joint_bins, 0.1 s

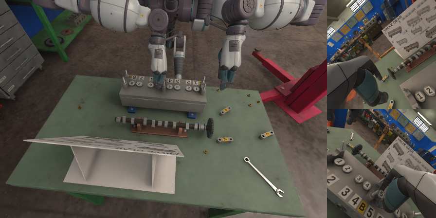R joints 150 37 -103 131 69 -82 89, 614 -21 134, 0 -9 -100, 99 11 -1, 13, tips 22 34 153, 23 81 154, 9 56 79. L joints 151 63 -95 125 74 -84 61, 668 244 222, 0 10 -100, -100 1 0, 25, tips 22 -26 153, 22 -90 155, 8 -54 93. Torso joints 287. Base. Camera 1171 38 651, -61 -3 -79, -9 100 3

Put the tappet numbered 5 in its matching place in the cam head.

127 128 127 128 127 128 129 0 128 128 128 128 128 128 128 128 128 128 128 128 128 128 128 128 54 128 128 128 128 128 128 128 128 128 128 128 128 128
